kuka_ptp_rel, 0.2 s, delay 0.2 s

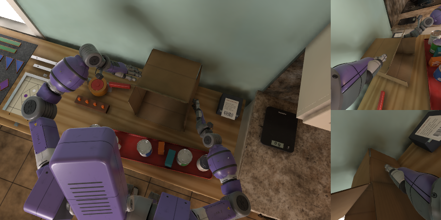R joints 55 53 -55 95 100 -16 67, 554 -116 152, 16 98 -9, 86 -19 -48, 28, tips 55 104 75, 27 141 101, 4 154 102, -18 145 97. L joints 104 48 -68 83 96 -84 -7, 533 203 291, -26 4 -97, -69 69 21, 30, tips 56 -104 74, 27 -144 97, 4 -154 101, -18 -145 98. Torso joints 480. Base. Camera 151 -141 1219, 33 10 -94, 31 -95 1

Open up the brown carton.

R: GRIP(28.6)
L: PTP_REL {A1 0.07, A2 -0.41, A3 0.15, A4 -0.58, A5 0.45, A6 -0.44, A7 -0.50}
L: GRIP(29.7)
